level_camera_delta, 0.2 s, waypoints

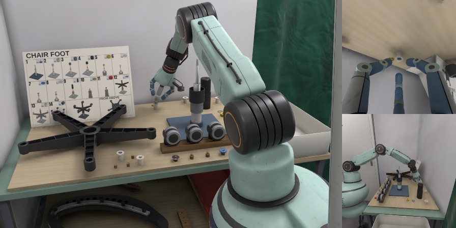R -66 503 1342, -34 89 29, -90 -22 -38, 36, tips 0 -26 147, 23 13 146, -23 13 147. Base. Camera 581, -1 40 92, 100 2 0

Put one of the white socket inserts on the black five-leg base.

R499503501501500501501t500500499i500500500m500500500 B500500500
